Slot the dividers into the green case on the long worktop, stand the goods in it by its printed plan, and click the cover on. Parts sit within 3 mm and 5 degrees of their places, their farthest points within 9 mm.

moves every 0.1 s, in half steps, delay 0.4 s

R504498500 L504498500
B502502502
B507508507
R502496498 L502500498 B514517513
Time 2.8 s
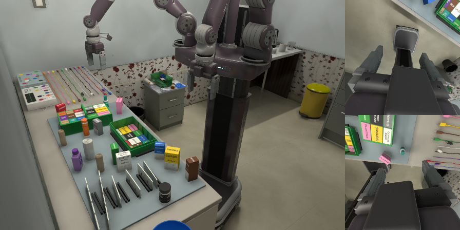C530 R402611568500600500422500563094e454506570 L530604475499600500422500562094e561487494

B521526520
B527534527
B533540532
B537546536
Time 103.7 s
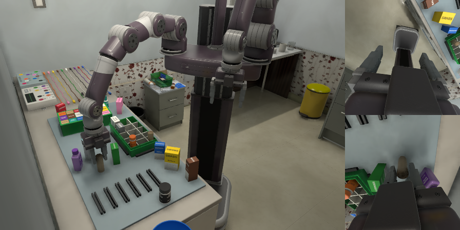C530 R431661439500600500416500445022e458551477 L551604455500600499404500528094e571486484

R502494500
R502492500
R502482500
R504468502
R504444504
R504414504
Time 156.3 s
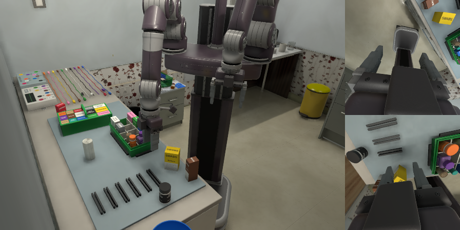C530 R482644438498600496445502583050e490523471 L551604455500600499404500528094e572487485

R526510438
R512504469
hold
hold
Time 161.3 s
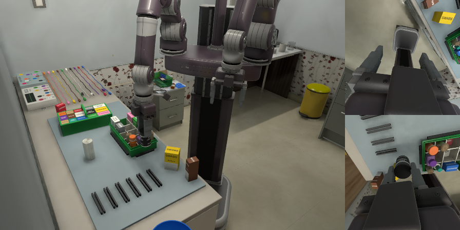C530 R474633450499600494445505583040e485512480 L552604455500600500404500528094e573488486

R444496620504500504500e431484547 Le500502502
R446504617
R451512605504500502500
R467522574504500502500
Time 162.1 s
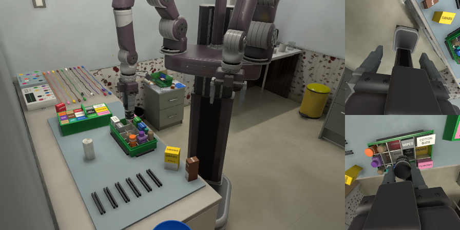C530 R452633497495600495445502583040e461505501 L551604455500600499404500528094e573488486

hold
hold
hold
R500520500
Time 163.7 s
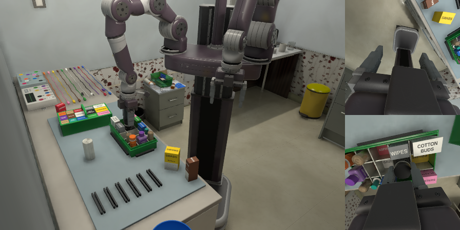C530 R451657500495600496445500583040e449528497 L551604455500600499404500528094e573488486

hold
R502500502500500500509e493504489
Re493504489
hold
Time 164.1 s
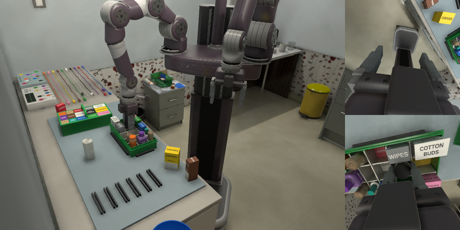C530 R451660500494600496445501583040e448533496 L551604455500600499404500528094e573488486

Re495502492
Re495502492
R502494502
R502488502
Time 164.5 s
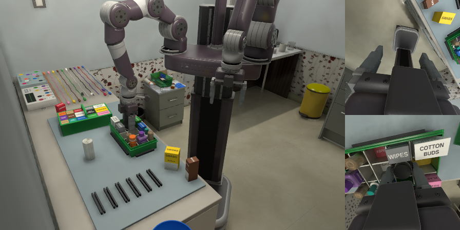C530 R451661500495600496445500583049e448534496 L551604455500600499404500528094e573488486

R500474502
R496456504
R479432511502500502500
R459420519502498502500
R428436533502492500500
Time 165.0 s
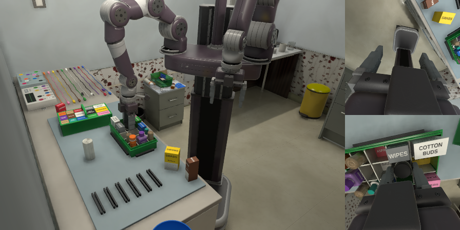C530 R451659500495600496445501583049e448533496 L551604455500600499404500528094e573488486

R401460543502490500500
R382484550504488502500
R376496552504486504500
R376502554502486506500
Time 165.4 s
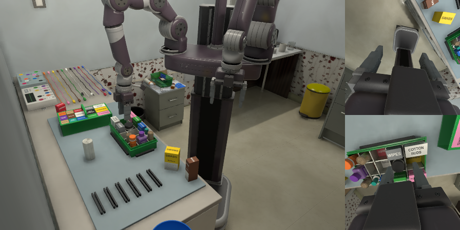C530 R445646503494600496444500583049e449520502 L551604455500600499404500528094e573488486

R378504556501484508500
R376502558503484510500
R376502556503484510500
R376502556501484510500
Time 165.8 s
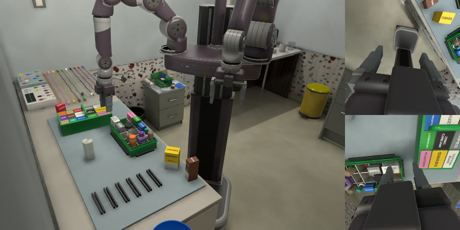C530 R420643513493600497436497577049e440516517 L551604455500600499404500528094e573488486

R376502552497484510500
R385502546487486507500
R393500541480486505500
R393500539476488504500
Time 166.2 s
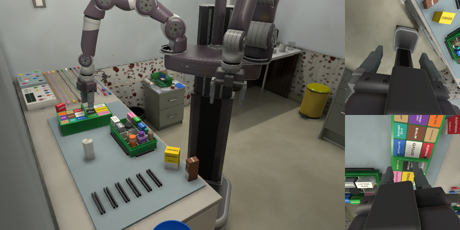C530 R395644524488599497428493569049e432522528 L551604455500600499404500528094e573488486

R395500539480488505500
R418500532488492505500
R444500522494496504500
R473500510
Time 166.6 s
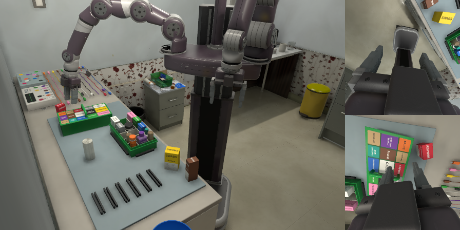C530 R371644533485598486422497562049e426533539 L551604455500600499404500528094e573488486

hold
R500498502
hold
hold
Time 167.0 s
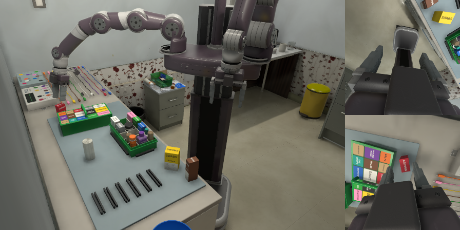C530 R356645539485596478419501558049e423549547 L551604455500600499404500528094e573488486

hold
hold
R506496498
hold
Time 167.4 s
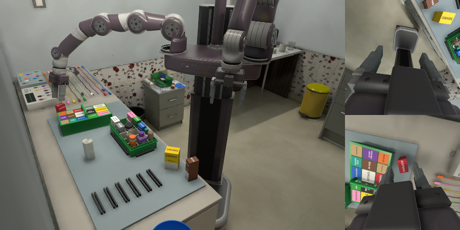C530 R355645539484596478419500558049e423552547 L551604455500600499404500528094e573488486

hold
R504498500
hold
hold
R502510500500498500486
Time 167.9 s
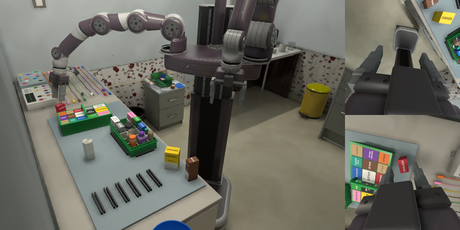C530 R355645539484596478419500558049e423551547 L551604455500600499404500528094e573488486

R502522502
R502540502
R502548502500500502500
R504544500
R502528500
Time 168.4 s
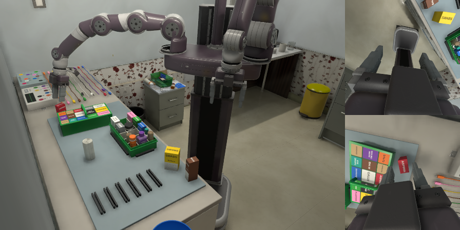C530 R356647539485596478418500558036e423552547 L551604455500600499404500528094e573488486

R504514500
hold
hold
R502496500
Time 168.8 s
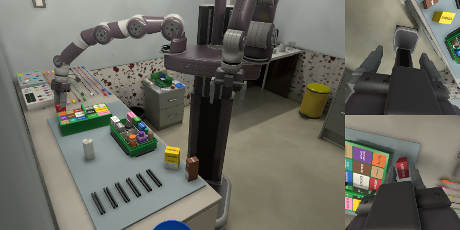C530 R355656539484596478418500558035e423561547 L551604455500600499404500528094e573488486

hold
R502498500500500500497
R504498500500500500496
hold
R502496500500500500497
hold
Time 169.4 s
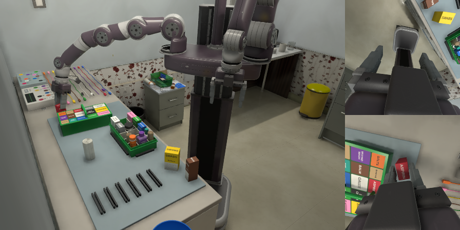C530 R356657539484596478418500558035e423564547 L551604455500600499404500528094e573488486

R502496500500500500497
hold
R504496502
hold
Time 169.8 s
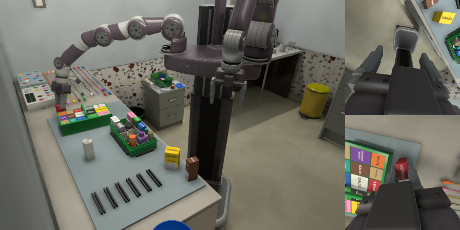C530 R356657539484596478418500558028e423564547 L551604455500600499404500528094e573488486

hold
hold
R502494500
R502486500
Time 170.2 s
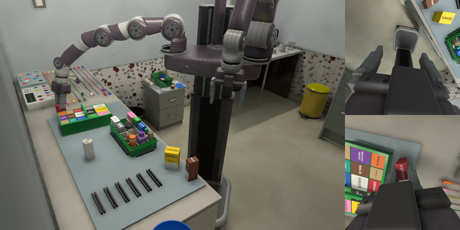C530 R356657539484596478418500558026e423564547 L551604455500600499404500528094e573488486

R502468500
R504448500
R506412498
R512386495500504500500
R535384482500512496500
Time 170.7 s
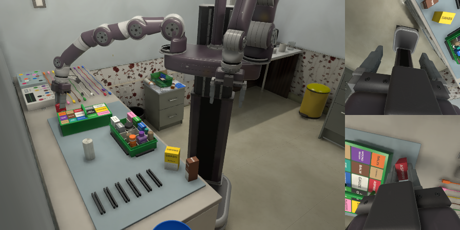C530 R355656539484596478418500558026e423563547 L551604455500600499404500528094e573488486

R562402466502524494500
R590436450503540490500
R608468439505554488500
R613490438505562488500
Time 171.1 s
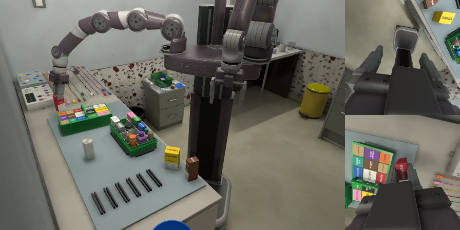C530 R356640539483596478419499559026e423545547 L551604455500600499404500528094e573488486

R608498439505564490500
R604500443505564490500
R600500447505564492500
R596500450504564496500
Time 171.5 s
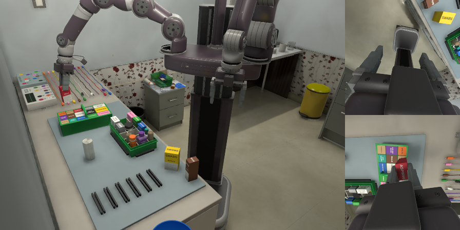C530 R372626529483597484437502578026e431520539 L551604455500600499404500528094e573488486

R594498450504564498500
R594498448504564500500
R594500448504566502500
R598500449504566504500
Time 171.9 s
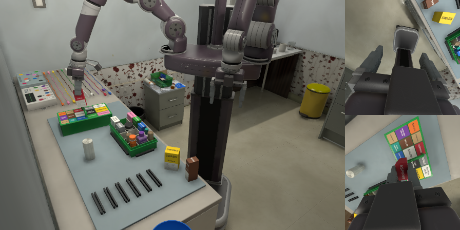C530 R393626517484599495478501598026e439510527 L551604455500600499404500528094e573488486

R600500447504564504500
R604500443504564506500
R608500439503564508500e566504440 Le500500502
R613506438503560508500e564512438
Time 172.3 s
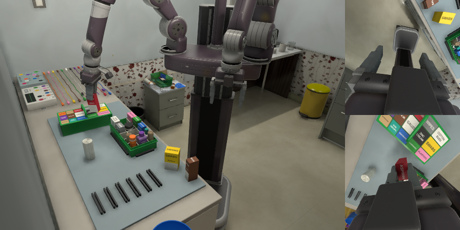C530 R411626506483598506524498597026e450507516 L551604455500600499404500528094e573488486

R608516441503552508500e562518442 Le500500500
R581528458502534506500e543526453
R546530475500518502500e518526465
R521522491
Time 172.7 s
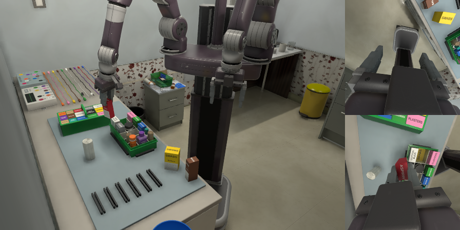C530 R432626494483597517565498576026e464507504 L551604455500600499404500528094e573488486

hold
hold
hold
R504520500500502500500
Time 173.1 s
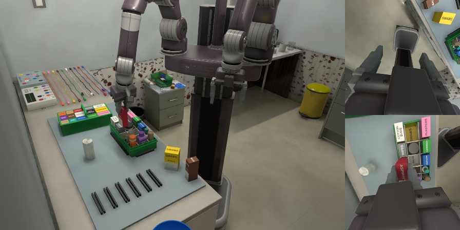C530 R448631484484596524583500556026e473512494 L552604455500600499404500528094e573488487

R504542500
R504548500
R502542502
R502536502
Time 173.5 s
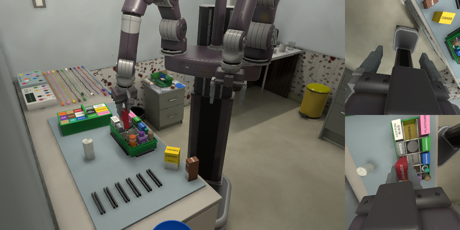C530 R449632484485596523583500556026e473513493 L551604455500600499404500528094e573488487

R502528502
R502514502
hold
hold
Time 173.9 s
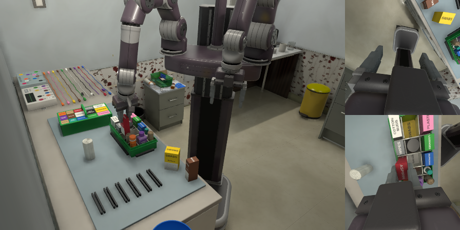C530 R449641484485596524584499555026e471520490 L551604455500600499404500528094e573488487

R500506500
R500504500
R502498500
R502492502
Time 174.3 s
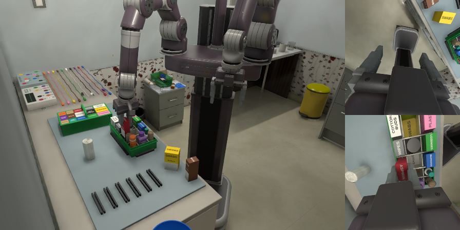C530 R450645484485596524584500555027e471523489 L552604455500600499404500528094e573488487

R500486502
R500486502
R500490502
hold
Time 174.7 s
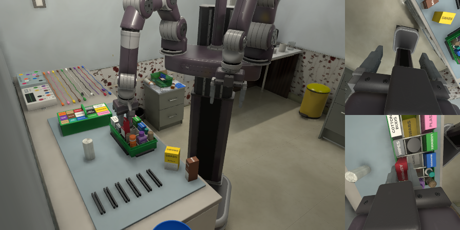C530 R450645484485596524584499555026e471524489 L551604455500600499404500528094e573488487

hold
hold
hold
hold
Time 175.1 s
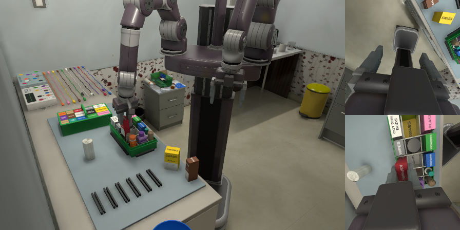C530 R449643484485596523584500555026e471522490 L551604455500600499404500528094e573488487

hold
hold
R502506504
R502512504498500500500
R502516502
R502516502
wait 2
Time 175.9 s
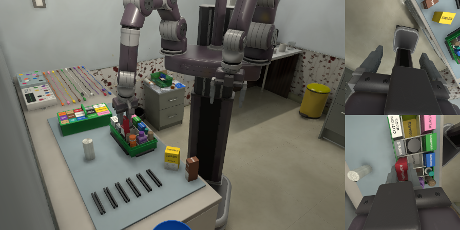C530 R449643484485596523584500555026e471522490 L551604455500600499404500528094e573488487

hold
hold
R500510500
R500524500
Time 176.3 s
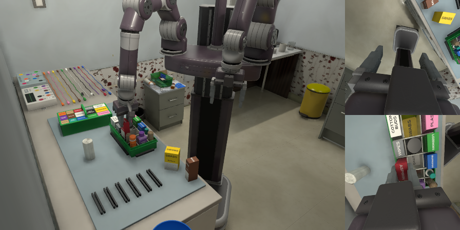C530 R449647484485596523584500555026e470525489 L551604455500600499404500528094e573488487

R500536500
R500540498500498502500
R500536500
R502524502
R502510502
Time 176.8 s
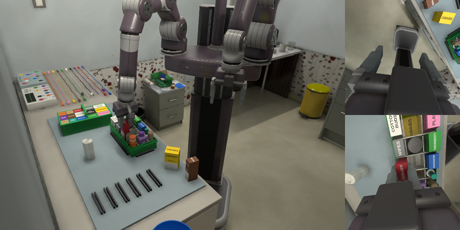C530 R449649484485596523584500555026e470527489 L551604455500600499404500528094e573488487

hold
hold
hold
R502500502500500500523
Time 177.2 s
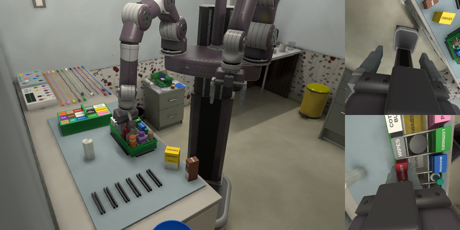C530 R449657484484596523583500556026e469534487 L551604455500600499404500528094e573488487

hold
hold
R500498500
hold
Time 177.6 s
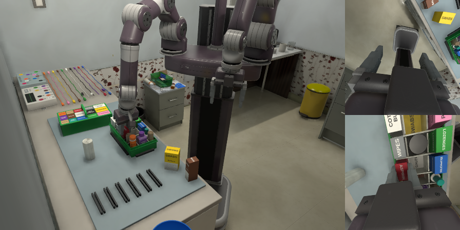C530 R449657484484596523583500556026e469534487 L551604455500600499404500528094e573488487

R502494502
R502488502
R502474500
R500458500
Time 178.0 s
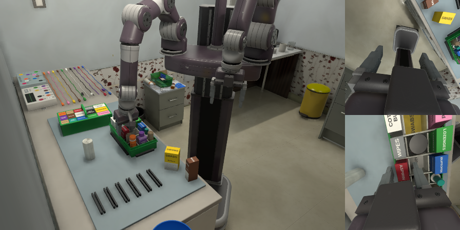C530 R449657484484596523583500556049e469535487 L551604455500600499404500528094e573488487

R494436496498498498500
R487426491498494494500
R481438485495488486500
R479458481489486479500
